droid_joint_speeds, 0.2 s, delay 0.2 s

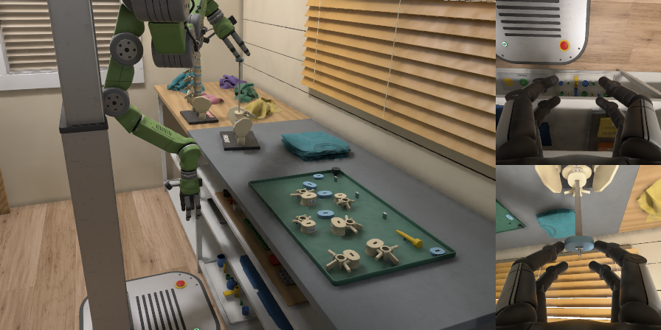R joints -67 41 46 28 97 129 110, 453 302 1099, 59 -11 -80, 20 98 1, 44, tips 18 -28 147, 18 32 147, -18 25 147, -18 -25 147. L joints -4 -18 -12 86 162 66 76, 208 190 532, 0 0 -100, 0 100 0, 59, tips 18 38 146, 18 -38 147, -18 -38 147, -18 38 147. Torso joints 721. Base. Camera -92 -1198 1320, 33 86 -39, 94 -35 2

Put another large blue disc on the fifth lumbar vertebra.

[0.00, -0.17, -0.16, -0.02, 0.29, -0.44, 0.47, 0.78, 0.000, 0.000, 0.000, 0.000, 0.000, 0.000, 0.000, 0.000, 0.000, 0.000, 0.000, 0.000, 0.00, -0.02, 0.01, 0.04, -0.01, 0.04, -0.01, 0.53, 0.000, 0.000, 0.000, 0.000, 0.000, 0.000, 0.000, 0.000, 0.000, 0.000, 0.000, 0.000, -0.009, 0.000, 0.000, 0.00]
